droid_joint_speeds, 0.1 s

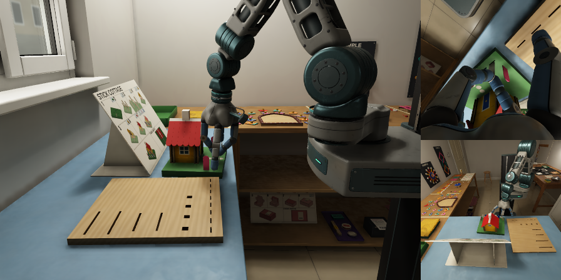R joints -53 92 21 125 3 26 -38, 423 -104 84, 7 -12 -99, 100 -4 8, 0, tips 0 -6 156, 98 0 155, 0 8 157, -98 0 155. Torso joints 578. Base. Camera 376 774 382, 8 -95 -29, -100 -8 -1

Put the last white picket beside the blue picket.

[0.04, 0.05, 0.04, 0.03, -0.11, -0.07, -0.03, 1.00, 0.000, 0.000, 0.000, 0.000, 0.000, 0.000, 0.000, 0.000, 0.000, 0.000, 0.000, 0.000, 0.000, 0.000, 0.000, 0.00]
